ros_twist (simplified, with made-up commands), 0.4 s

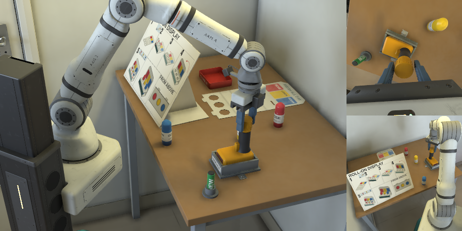R 257 -503 154, -1 1 -100, 97 -26 -1, 48. Base. Camera -998 -931 1024, 74 40 -54, 47 -88 -1

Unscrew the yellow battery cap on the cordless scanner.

twist: {linear: {x: -0.001, y: 0.000, z: 0.000}, angular: {x: 0.00, y: 0.00, z: -0.01}}
gripper: {position: 0.008}
cmd_vel: {linear: {x: 0.000, y: 0.000}, angular: {z: 0.000}}
